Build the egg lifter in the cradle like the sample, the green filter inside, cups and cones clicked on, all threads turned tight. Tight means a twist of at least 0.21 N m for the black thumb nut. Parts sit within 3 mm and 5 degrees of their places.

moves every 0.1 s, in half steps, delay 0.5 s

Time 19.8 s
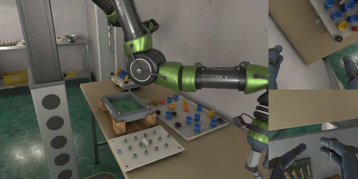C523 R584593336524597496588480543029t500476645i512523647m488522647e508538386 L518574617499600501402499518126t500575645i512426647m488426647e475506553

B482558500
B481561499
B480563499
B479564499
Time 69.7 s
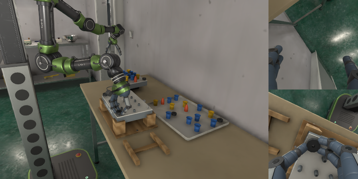C523 R483605434492600501419493558019t500480644i512519646m488514646e392555471 L449586682500600500402500518126t500575645i512426647m488426647e406518617

R498492498t500497500i500503500m500503500
R498484498t500497500i500504500m500504500
R498478500t500492500i500508500m500513500
R497478504502510500500t500484501i500515500m500520500
R495484507504524503500t500477501i500522500m500526500
R494486513508544503500t500473501i500526500m500528500
R492486519509560506500t500472500i500528500m500528500
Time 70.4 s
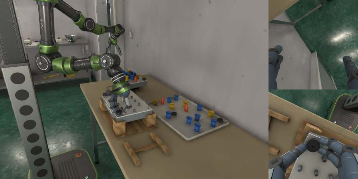C523 R483605434492600501419492558025t500477645i512521646m488517646e392555471 L449586682499600500402499518126t500575645i512426647m488426647e406518617

R489484525511572504500i500521500m500521500
R489484526513578504500t500490499
R486492524512574502500
R486500520510562502500
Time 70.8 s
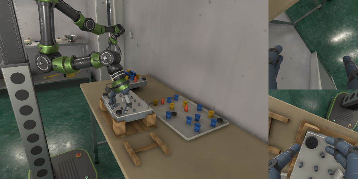C523 R482602436491600504426491566070t500455646i512542647m488542647e393555471 L449586682500600500402499518126t500575645i512426647m488426647e406518617

R481510513508540501500
R478518508
R474518509502508500500
R473516515
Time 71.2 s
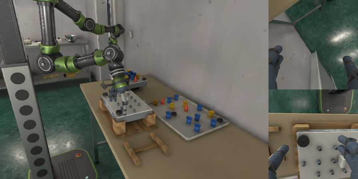C523 R481599440492599514459484590109t500436645i512562647m488562647e395556469 L449586682499600500402499518126t500575645i512426647m488426647e406518617

R473510526
R475506536
R484502542
R494502546
